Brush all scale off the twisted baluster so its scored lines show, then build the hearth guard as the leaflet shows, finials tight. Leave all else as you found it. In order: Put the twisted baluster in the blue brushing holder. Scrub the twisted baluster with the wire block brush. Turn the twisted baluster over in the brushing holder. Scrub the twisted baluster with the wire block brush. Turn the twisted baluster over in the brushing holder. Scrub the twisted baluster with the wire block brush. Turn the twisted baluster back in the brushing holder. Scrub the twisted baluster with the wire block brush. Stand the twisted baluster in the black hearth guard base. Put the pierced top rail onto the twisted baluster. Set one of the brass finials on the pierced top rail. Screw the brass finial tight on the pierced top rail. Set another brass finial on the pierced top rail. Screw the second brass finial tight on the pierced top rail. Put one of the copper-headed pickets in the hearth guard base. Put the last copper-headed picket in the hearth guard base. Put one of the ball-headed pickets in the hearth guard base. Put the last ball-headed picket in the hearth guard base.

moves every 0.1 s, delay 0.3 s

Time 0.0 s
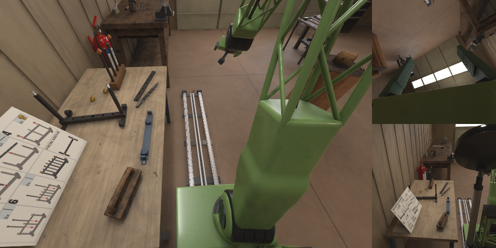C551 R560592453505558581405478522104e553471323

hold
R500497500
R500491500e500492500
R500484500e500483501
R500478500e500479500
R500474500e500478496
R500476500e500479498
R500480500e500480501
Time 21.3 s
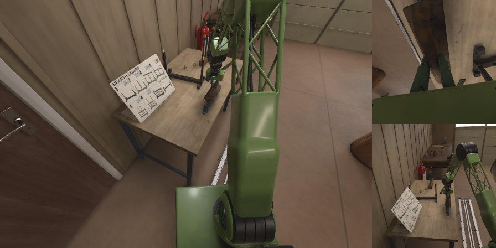C551 R555660458512599508411507546021e549506382

R525505547
R523505542
R504505508
R485504470
R475504451
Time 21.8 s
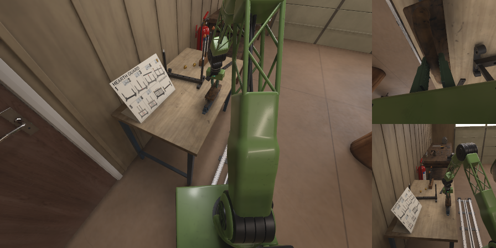C551 R557660462512599507411507546021e550507383

R478504456
R496504491
R515504528
R525504547
R523504542
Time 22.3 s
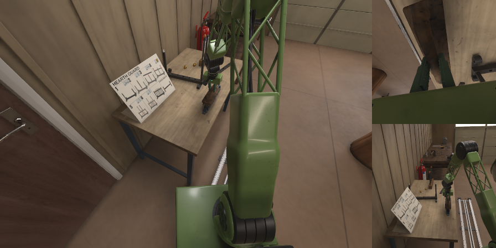C551 R550660448512599508411507546021e546502378

R504504508
R484504470
R475504451
R478504456
R496504491
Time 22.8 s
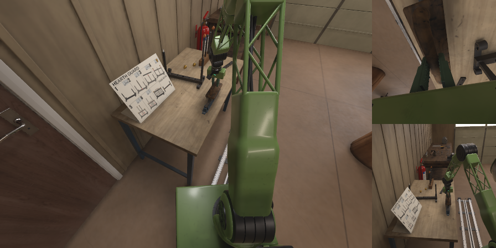C551 R558660463512599507411507546021e551508384

R515504528
R525504547
R523504542
R504504508
R485504470
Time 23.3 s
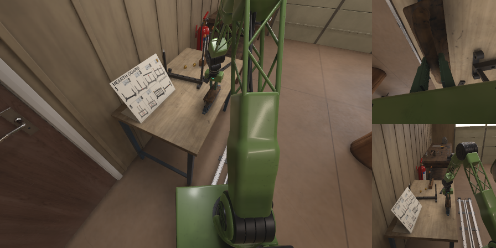C551 R555660457512599507411507546021e548504380

R475504451
R478504456
R495504491
R515504528
R525504547
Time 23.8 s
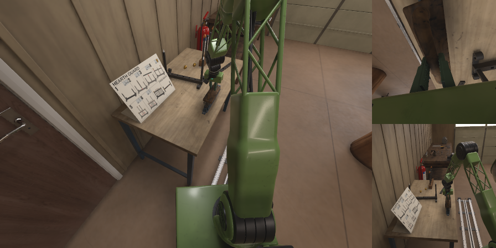C551 R553660453512599508411507546021e547504380

R523504542
R504504508
R485504470
R475504451
R478504456
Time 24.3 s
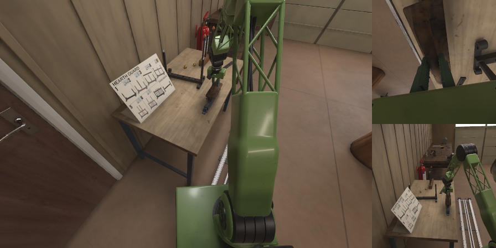C551 R559660464512599507411507546021e551509384

R496504491
R515504528
R525504547
R523504542
R504504507
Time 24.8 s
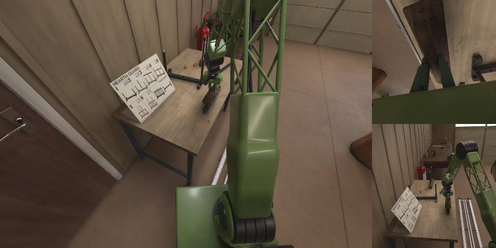C551 R552660452512599508411507546021e546503379

R484504470
R475504451
R478504456
R496504491
R515504529
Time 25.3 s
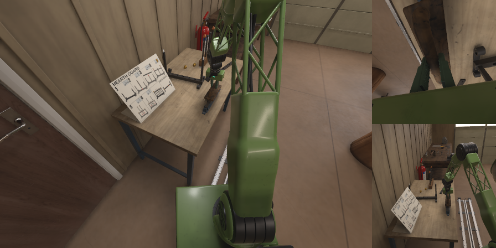C551 R554660456512599508411507546021e549506382

R525504547
R522504542
R504504507
R485504470
R475504451
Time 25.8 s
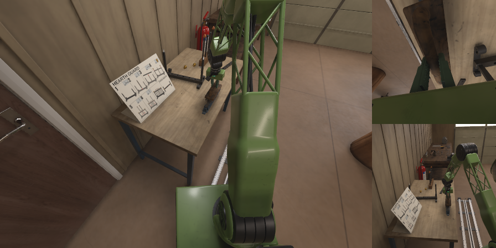C551 R557660462512599507411507546021e550507383

R478504456
R496504490
R515504528
R525504547
R523504542
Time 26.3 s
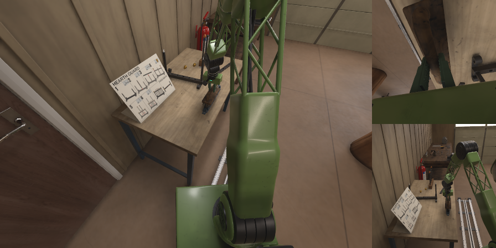C551 R550660448512599508411507546021e546502378

R504504508
R484504470
R475504451
R476504453
R485504470
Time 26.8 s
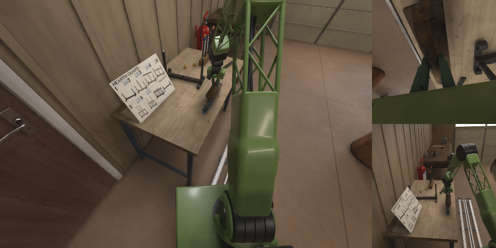C551 R558660463512599507411507546021e551508384

R494504488
hold
hold
R521504540
R538505572
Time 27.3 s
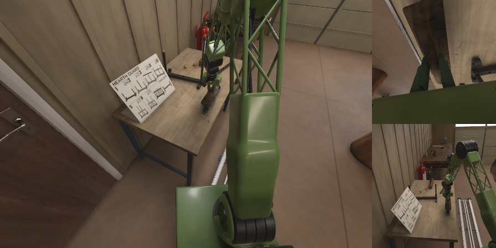C551 R549660446512599508411507546021e545501376

R521505536
R489505478
R475505453
R478504456
R496504490
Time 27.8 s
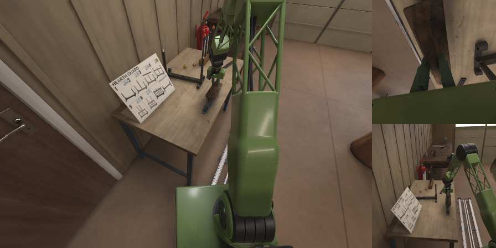C551 R558660462511599506411507546021e551508384

R515504528
R525504547
R522504542
R504504507
R485504469
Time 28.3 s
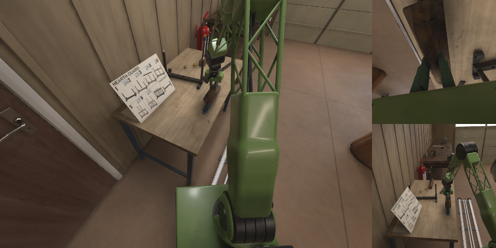C551 R555660457512599507411507546021e548505380

R475504451
R477504456
R495504490
R515504528
R525504547
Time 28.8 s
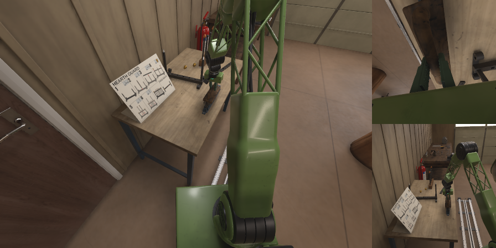C551 R551660451512599508411507546021e548504380

R522504542
R504504507
R485504469
R475504450
R477504456
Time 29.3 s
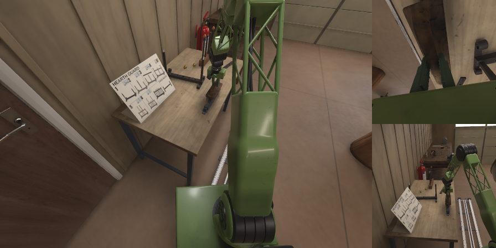C551 R559660464512599507411507546021e551509385

R495504490
R515504528
R525504547
R522504542
R504504507
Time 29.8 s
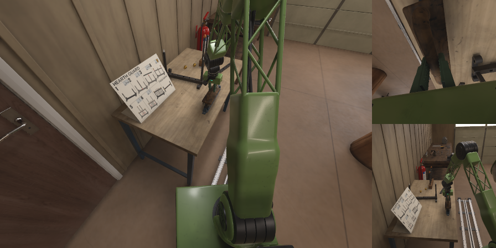C551 R552660452512599508411507546021e546503379

R485504470
R475504451
R477504455
R495504490
R515504528
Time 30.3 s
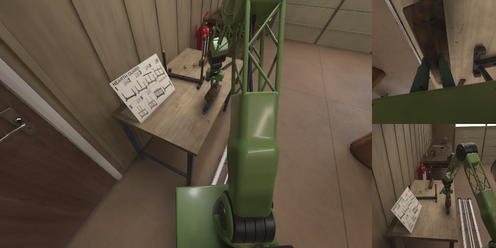C551 R554660456512599508411507546021e549506383

R525504546
R523504542
R504504507
R484504470
R474504451
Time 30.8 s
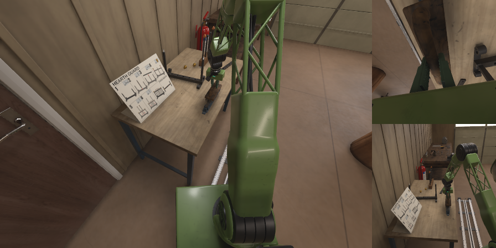C551 R557660462512599507411507546021e550507383

R477504456
R496504490
R515504528
R525504546
R523504542
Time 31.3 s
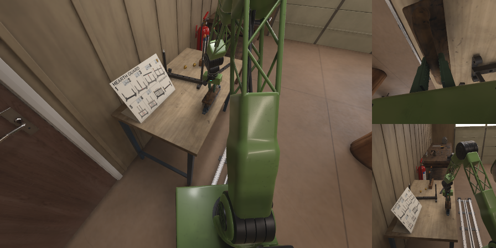C551 R550660449512599508411507546021e546503378

R504504507
R484504469
R475504451
R478504456
R495504490
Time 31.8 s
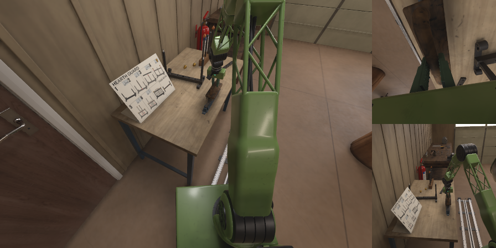C551 R557660461511599507411507546021e551508384

R515504528
R525504547
R522504542
R503504507
R485504469
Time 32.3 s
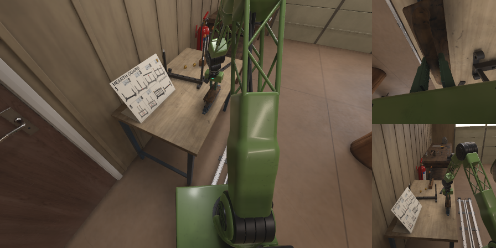C551 R555660457512599507411507546021e548505381

R475504451
R477504456
R495503490
R515503528
R525503546
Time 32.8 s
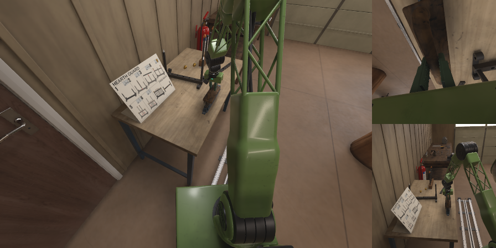C551 R551660451512599508411507546021e548504380

R523503541
R504503507
R484503470
R474503451
R478503456
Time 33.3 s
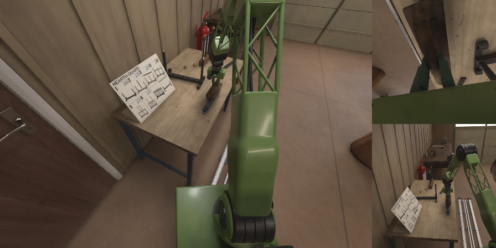C551 R559660464512599507411507546021e551509385

R496503490
R515503528
R524503547
R522503542
R504503507
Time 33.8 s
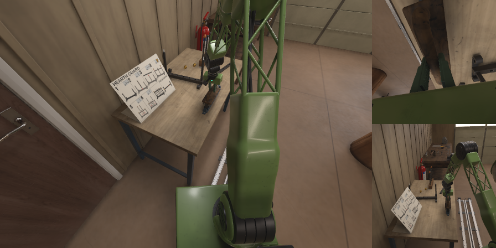C551 R552660452512599508411507546021e547503379

R485503469
R475503451
R477503456
R495503490
R513503524
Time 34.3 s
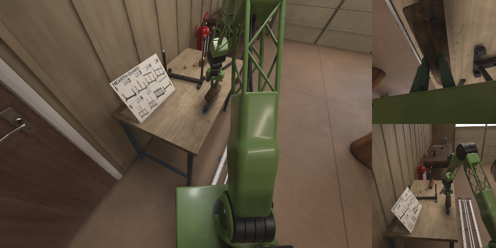C551 R554660456512599508411507546021e550507383

R514503525
R505503509
hold
hold
R511504520
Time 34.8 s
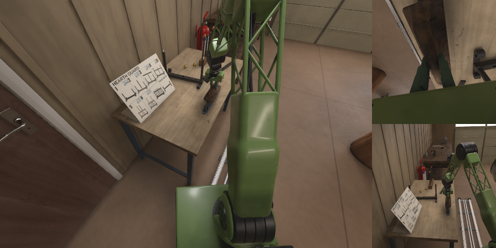C551 R554660456512599507411507546021e549505381

R518505535
R504505508
R484505469
R475505451
R477505455
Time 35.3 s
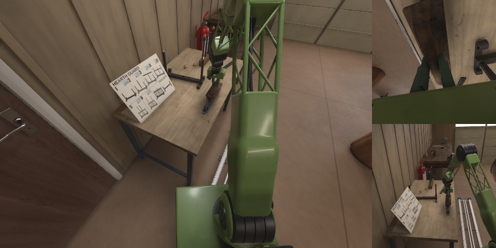C551 R559660464512599507411507546021e551509385

R495505490
R515505528
R525505547
R523505542
R504505507
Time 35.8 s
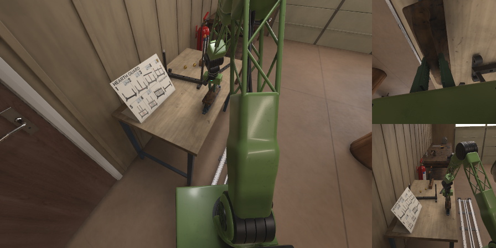C551 R552660452512599508411507546021e546503379

R485505469
R475505451
R477505455
R495505490
R515505528
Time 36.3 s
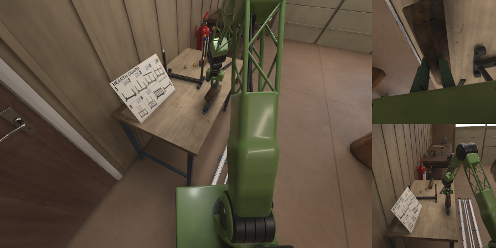C551 R556660458512599508411507546021e549507383

R525505547
R522504542
R504504507
R485504469
R475504451
